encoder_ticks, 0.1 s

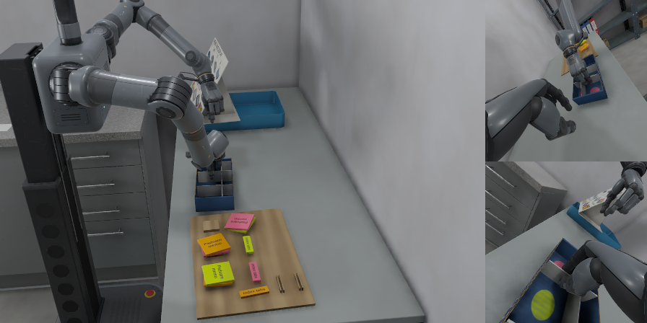R joints 85 42 -126 101 23 10 48, 448 19 41, -2 10 -99, 0 100 10, 0, tips 17 38 123, 24 52 125, 6 52 124, -14 43 56. L joints 85 96 -106 126 126 -27 -51, 464 232 171, 4 -8 -100, -38 92 -9, 10, tips 17 -28 124, 25 -65 125, 6 -44 75, -13 -40 67. Torso joints 770. Base. Camera 454 -1511 909, 6 88 -47, 100 -9 -3
3011,2531,611,3194,2315,2161,2597,0,17,38,123,24,52,125,6,52,124,-14,43,56,3019,3142,845,3478,3479,1743,1468,10,17,-28,124,25,-65,125,6,-44,75,-13,-40,67,770,0,0,2048

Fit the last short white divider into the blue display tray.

2999,2529,615,3188,2313,2159,2592,0,19,53,118,23,43,121,6,46,121,-13,42,57,3020,3142,845,3479,3479,1743,1469,10,17,-28,124,25,-64,125,6,-44,76,-13,-41,67,770,0,0,2048
